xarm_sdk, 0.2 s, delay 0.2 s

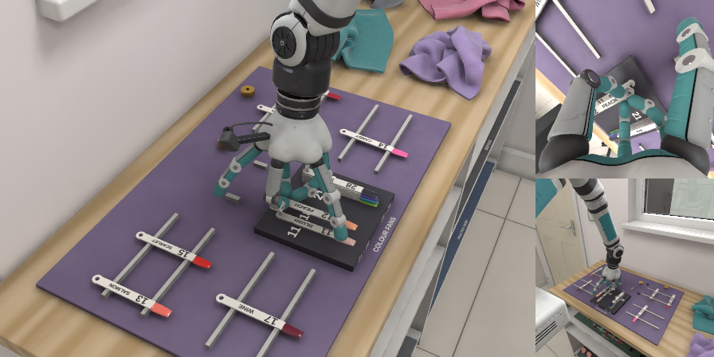R 545 48 53, -1 20 -98, -9 -98 -20, 11, tips 0 -13 133, 97 -31 141, 8 11 132, -9 12 131, -98 -31 141. Base. Camera 301 686 713, 30 -68 -67, -92 -40 1
arm.set_servo_cartesian([545.3, 47.9, 53.0, -168.6, 1.7, -4.8])
arm.set_gripper_position(61)
arm.move_thumb(0.0, -13.1, 132.9)
arm.move_index(97.2, -31.4, 140.6)
arm.move_middle(7.6, 10.7, 132.1)
arm.move_ring(-8.6, 11.8, 130.8)
arm.move_little(-97.6, -31.5, 140.5)
base.move(0.0, 0.0, 0.0)

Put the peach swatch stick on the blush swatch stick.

arm.set_servo_cartesian([544.7, 47.8, 48.0, -168.6, 1.7, -4.8])
arm.set_gripper_position(43)
arm.move_thumb(0.0, -10.4, 130.5)
arm.move_index(97.3, -31.3, 140.5)
arm.move_middle(7.6, 9.7, 131.9)
arm.move_ring(-8.5, 9.1, 129.1)
arm.move_little(-97.4, -31.3, 140.6)
